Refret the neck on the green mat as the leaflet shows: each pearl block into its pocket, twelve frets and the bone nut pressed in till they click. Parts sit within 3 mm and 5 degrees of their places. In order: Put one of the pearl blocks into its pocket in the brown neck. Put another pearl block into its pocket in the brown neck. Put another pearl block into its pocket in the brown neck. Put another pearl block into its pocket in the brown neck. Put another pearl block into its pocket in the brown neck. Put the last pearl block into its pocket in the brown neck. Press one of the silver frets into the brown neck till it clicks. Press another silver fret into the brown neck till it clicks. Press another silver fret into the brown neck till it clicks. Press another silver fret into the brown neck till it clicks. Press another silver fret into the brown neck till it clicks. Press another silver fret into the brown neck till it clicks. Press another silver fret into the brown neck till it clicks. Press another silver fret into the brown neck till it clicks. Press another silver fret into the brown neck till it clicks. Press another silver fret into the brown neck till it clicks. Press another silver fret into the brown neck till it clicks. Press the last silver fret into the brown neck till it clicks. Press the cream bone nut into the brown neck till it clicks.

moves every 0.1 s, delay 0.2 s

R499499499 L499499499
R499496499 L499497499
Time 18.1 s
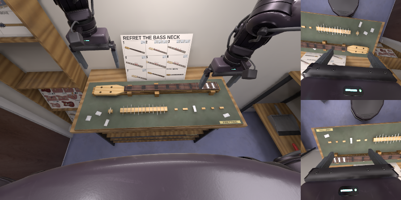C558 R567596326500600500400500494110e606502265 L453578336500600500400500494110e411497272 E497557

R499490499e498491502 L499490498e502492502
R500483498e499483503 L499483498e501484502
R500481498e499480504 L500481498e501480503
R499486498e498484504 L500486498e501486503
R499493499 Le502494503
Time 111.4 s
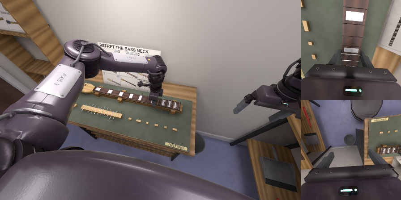C555 R594597298500600500404500527110e611503228 L507658356500600501525499597059e448555324 E516554

hold
L498503498
L498500498499500500510
L498500498499500500509
L498500499500500500500
hold
L499498498
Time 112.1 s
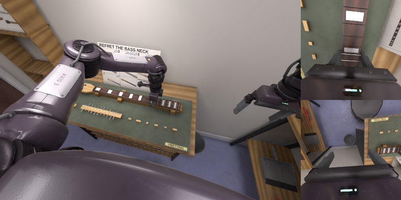C555 R594597298500600500404500527110e611503228 L506658355500600500525500597059e447555324 E516554

L499491498
L498484499
L498488500
hold
hold
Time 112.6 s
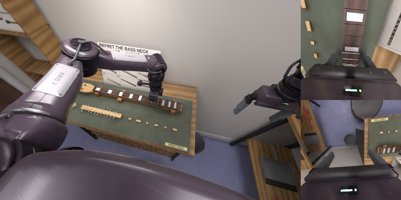C555 R594597298500600500404500527110e611503227 L506654355500600500525500597068e446553324 E516554

L499500499500500500460
L499499499500500500460
L498499498500500500460
L498499498500500500460
L499499499500500500470
hold
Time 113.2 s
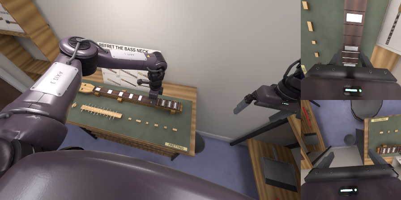C555 R594597298500600500404500527110e611503227 L506653355500600500525500597043e446553324 E516554

hold
hold
L498500499
L498502499
L499505499
L499507499
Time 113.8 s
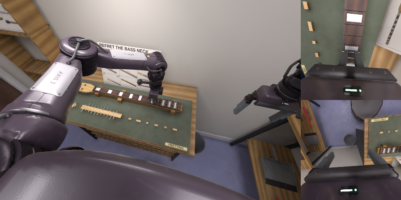C555 R594597298500600500404500527110e611503227 L506653355500600500525500597020e446553324 E516554

L499508499
L499509499
hold
hold
L499502499
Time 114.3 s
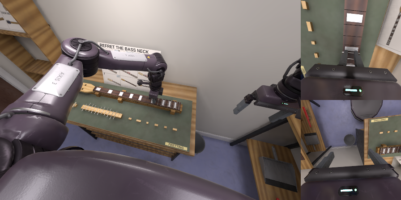C555 R594597298500600500404500527110e612503229 L506655356500600500525500597020e447554325 E516554

L499496499
L499494499
L497493498
L492494495
L487495494500500499540
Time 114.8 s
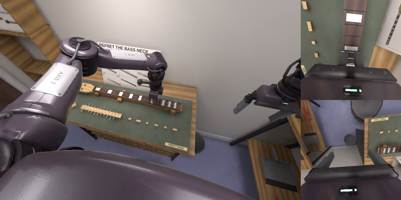C555 R594597298500600500404500527110e611503227 L506653355499600500526500597020e446553323 E516554

L480497493500500499540
L472499491500500500540e476495498
L464500487500500500540e468493496
L458499484500500500540
L454499483500500501527
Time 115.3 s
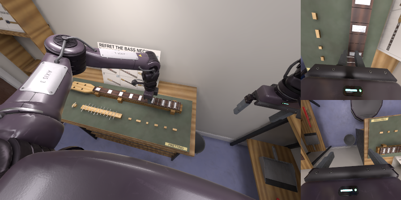C555 R594597298500600500404500527110e611503227 L497651352500600500525500597031e436551323 E516554

L452500483500500502500
L452500483500500500500
L453500482
L454503482
L455505483
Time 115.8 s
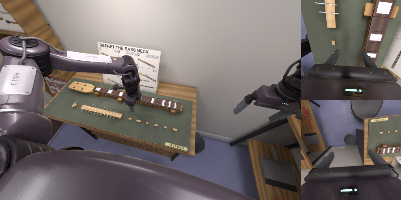C555 R594597298500600500404500527110e612503228 L470652342500600501525500597072e408549313 E516554

L459507485e471500477
L465509487
L474509490
L481509492
L488507495
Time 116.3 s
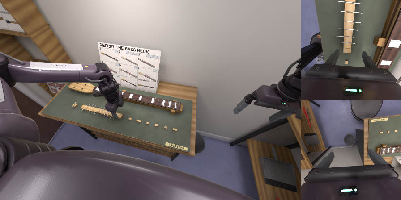C555 R594597298500600500404500527110e612503228 L450655335500600500525500597072e394549303 E516554

L494504497
hold
hold
hold
hold
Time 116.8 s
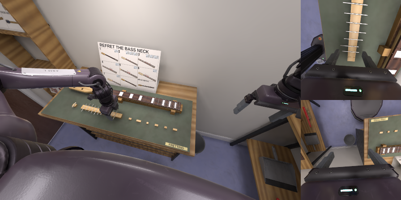C555 R594597298500600500404500527110e612503228 L444658333500600500525500597072e390551299 E516554

hold
L501499499
hold
L501499499
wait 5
L500504499
L500509498
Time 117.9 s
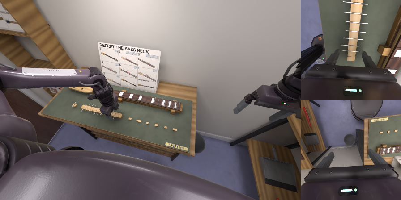C555 R594597298500600500404500527110e612503228 L444658333500600500525500597072e391551299 E516554

L500510498
L500508499e501507501
L500505499
hold
hold
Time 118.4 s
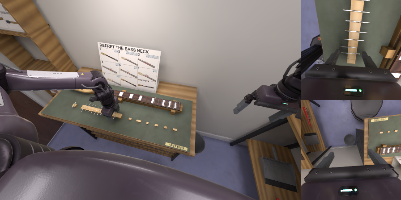C555 R594597298500600500404500527110e612503228 L444663333500600500525500597072e391553300 E516554

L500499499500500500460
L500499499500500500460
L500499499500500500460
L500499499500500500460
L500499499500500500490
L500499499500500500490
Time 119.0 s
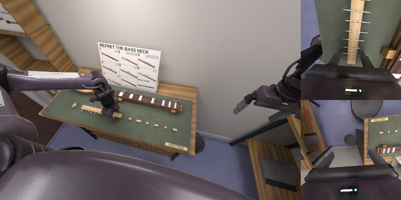C555 R594597298500600500404500527110e612503228 L445663333500600500525500597059e391554300 E516554

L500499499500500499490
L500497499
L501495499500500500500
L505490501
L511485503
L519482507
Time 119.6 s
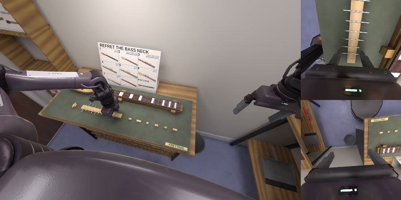C555 R595597298500600500404500527110e612503228 L446661333500600500525500597059e391553300 E516554

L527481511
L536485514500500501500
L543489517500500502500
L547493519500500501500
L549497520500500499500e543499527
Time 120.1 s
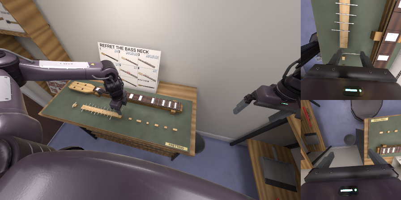C555 R595597298500600500404500527110e612503228 L460653339499600500525500597059e399551307 E516554

L549499520e548500523
L548499519501500499500
L545499517
L540499516
L531500513
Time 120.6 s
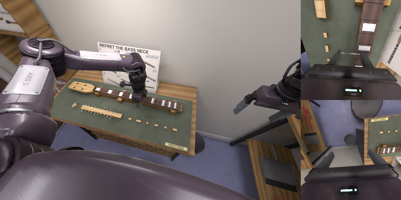C555 R594597298500600500404500527110e611503228 L486652350500600500525501597059e423552320 E516554

L522502509
L513502505
L506501502
hold
hold
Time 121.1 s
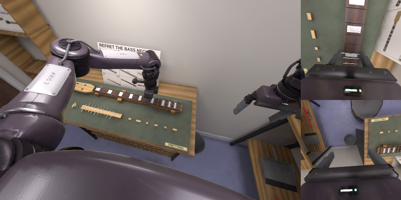C555 R594598298500600500404500527110e611503227 L500653356500600500525500597059e440554323 E516554

L499499499
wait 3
L498499499
hold
L498500500
hold
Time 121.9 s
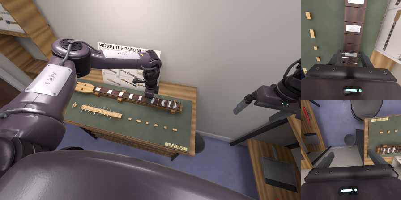C555 R594598298500600500404500527110e611503228 L500653356500600500525500597059e440554323 E516554

hold
L499499498
hold
hold
hold
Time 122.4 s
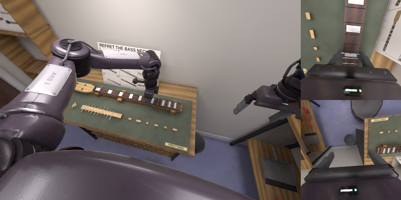C555 R594598298500600500404500527110e611503228 L500653356500600500525500597059e440554323 E516554

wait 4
L498503500
L498507500
L498507499
L499505499
L500502499
L501500498
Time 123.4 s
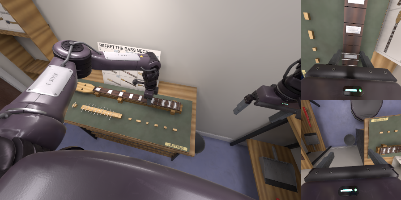C555 R594597298500600500404500527110e611503227 L500656357500600500525500597059e441556323 E516554

L500500499
L499501499
hold
L499503499
L499506499
L499508499
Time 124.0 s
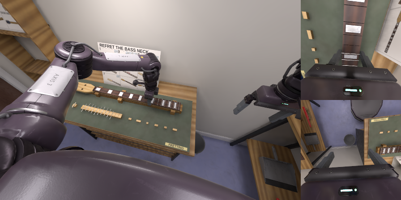C555 R594597298500600500404500527110e611503228 L500656357500600500525500597059e441556324 E516554

L499509499
hold
hold
hold
hold
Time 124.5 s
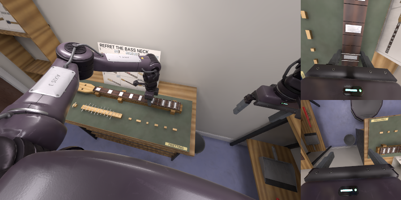C555 R594598298500600500404500527110e611503228 L500657357500600500525500597059e442557324 E516554

L498506499
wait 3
L498503499
L498500499500500500510
L498500499500500500509
hold
hold
L498498498
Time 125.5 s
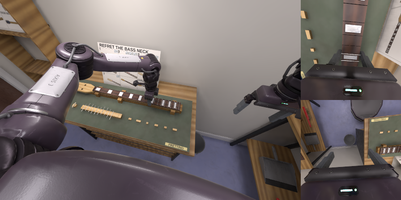C555 R594598298500600500404500527110e611503228 L500657357500600500526500597059e441557323 E516554

L498491498
L499486499
L499489499e502493501
Le504494501
hold
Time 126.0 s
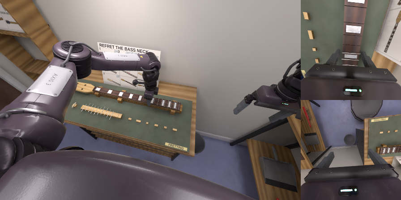C555 R594597298500600500404500527110e611503227 L500655357500600500525500597068e440555323 E516554

L500499500500500500460
L499500499500500500460
L499500499500500500460
hold
hold
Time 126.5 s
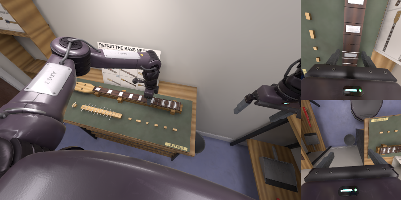C555 R594597298500600500404500527110e611503227 L500653357500600500525500597068e440553323 E516554

L499499499500500500460
L499499499500500500473
hold
hold
hold
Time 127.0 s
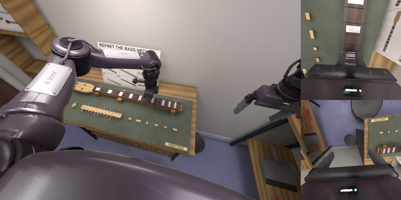C555 R594597298500600500404500527110e611503227 L500653357500600500525500597028e441553323 E516554

L499500499
L499502499
L499504498
L499507499
L499508499
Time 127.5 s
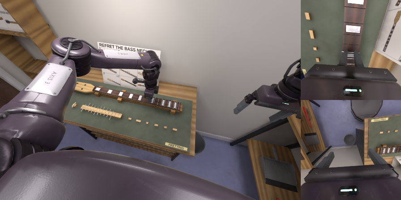C555 R594597298500600500404500527110e611503227 L500654357500600500525500597020e441553324 E516554

L498509499
hold
hold
L498502499
L498496499
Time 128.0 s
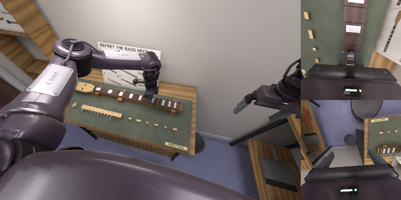C555 R594597298500600500404500527110e611503229 L500654358500600501525499597020e442554325 E516554

L498494499
L497493498
L493494495
L488495493500500499540
L479497492500500500540
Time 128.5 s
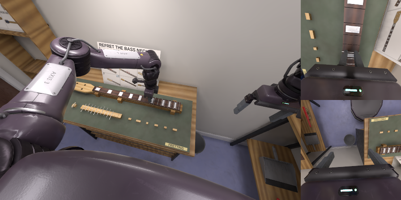C555 R594597298500600500404500527110e611503227 L499653356500600500525500597020e440553323 E516554

L472499490500500500540
L464500486500500500540
L458500484500500500534
L455500482500500501500
L453500481
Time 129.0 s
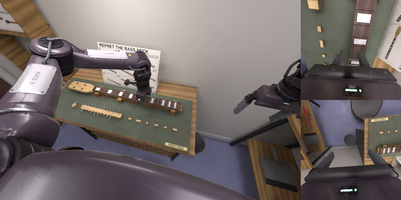C555 R594597298500600500404500527110e611503227 L487651352500600500525500597053e426552321 E516554

L453499481e460497480
L453500481499500499500e460496476
L454503482e462499474
L455505482e467501473
L460507483
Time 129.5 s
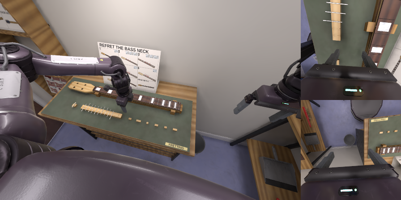C555 R594597298500600500404500527110e612503228 L462652342500600500525500597072e403550310 E516554

L466509486
L473510489
L480509491
L489506494
L495503497
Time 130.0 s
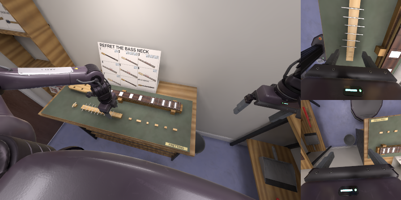C555 R595597298500600500404500527110e612503228 L442656335500600500525500597072e389552296 E516554

L498501499
hold
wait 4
L501499499
hold
L501499498
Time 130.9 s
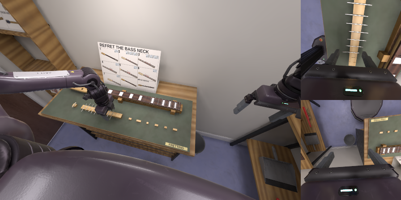C555 R594597298500600500404500527110e612503228 L438658333500600500525500597072e387552294 E516554

hold
hold
hold
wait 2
L502506499
L503511499
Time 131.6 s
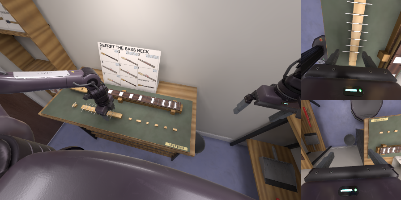C555 R594597298500600500404500527110e612503228 L439658333500600500525500597072e387552294 E516554

L502511499
L500508499
L500505498
hold
hold
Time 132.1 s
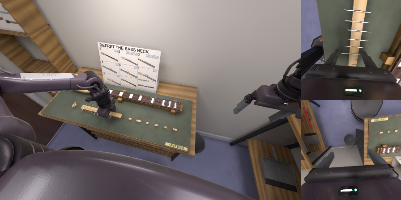C555 R594597298500600500404500527110e612503228 L439663333500600500525500597072e388554296 E516554

L500499499500500500460
L500499499500500500460
L500499499500500500460
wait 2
L500499499501500500460
L500499499501500500490
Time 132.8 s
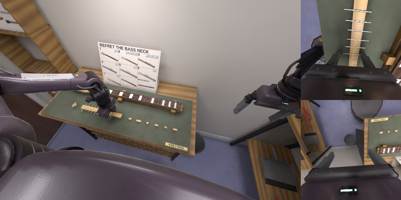C555 R594597298500600500404500527110e612503228 L439663333500600500525500597060e388554296 E516554

L500499499500500500490
L500499499500500500490
L500497499
L500495499
hold
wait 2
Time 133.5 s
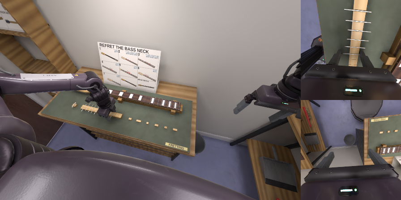C555 R594597298500600500404500527110e612503227 L439663332500600499525500597059e388554295 E516554

L500495499
hold
L500495499
hold
hold
L500495499
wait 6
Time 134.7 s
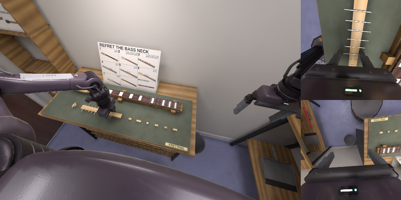C555 R594597298500600500404500527110e612503227 L439663332500600500525500597059e388554295 E516554

hold
hold
hold
hold
hold
L500495499
hold
L500494499
hold
L500495499
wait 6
L500495499
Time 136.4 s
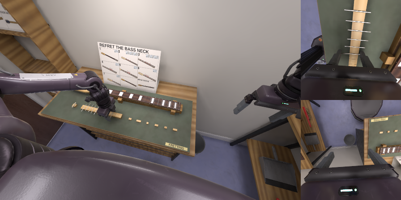C555 R594597298500600500404500527110e612503227 L439663332500600499525500597059e388554295 E516554

hold
L500495499
hold
hold
hold
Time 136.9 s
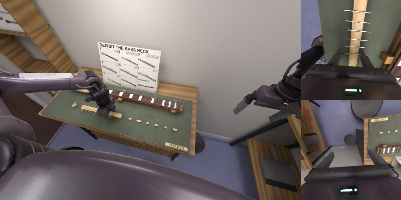C555 R594597298500600500404500527110e612503227 L439662333500600499525501597059e388554295 E516554

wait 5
L500496499
L500495499
hold
hold
hold
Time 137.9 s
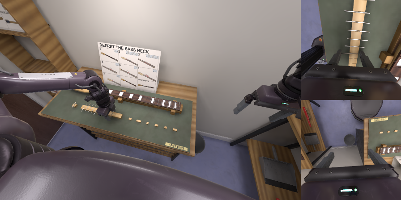C555 R594597298500600500404500527110e612503228 L439661333500600499525501597059e388554295 E516554

L501500502501500500460
L501500502500500500460
L501500502500500500460
hold
L500500500500500500460
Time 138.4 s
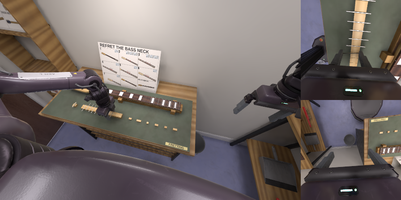C555 R595597298500600500404500527110e612503229 L439661332500600499526501597051e388553296 E516554

L500501502501500499460
L501503505502500499465
hold
hold
hold
